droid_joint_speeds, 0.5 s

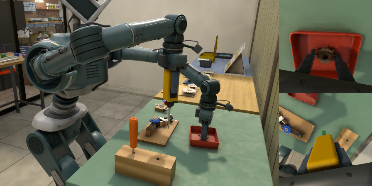R joints 114 30 -94 91 -69 97 21, 463 -111 274, 0 1 -100, 66 -76 -1, 42. L joints 88 8 -106 52 99 -76 41, 585 69 30, 0 0 -100, -4 -100 0, 46. Torso joints 349. Base. Camera 629 -897 516, -32 89 -32, 94 34 2

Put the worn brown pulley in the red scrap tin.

[0.00, 0.00, 0.00, 0.00, 0.00, 0.00, 0.00, 0.71, -0.04, -0.01, 0.00, -0.02, -0.02, 0.02, -0.01, 0.44, 0.000, 0.000, 0.000, 0.000]
